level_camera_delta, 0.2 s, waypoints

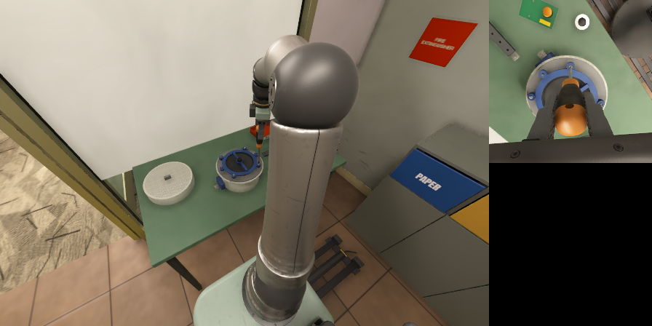R 63 425 557, 0 100 0, -6 0 -100, 31. Base. Camera 723, 0 73 68, 100 0 0

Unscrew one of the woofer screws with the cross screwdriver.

R500502499500439500490
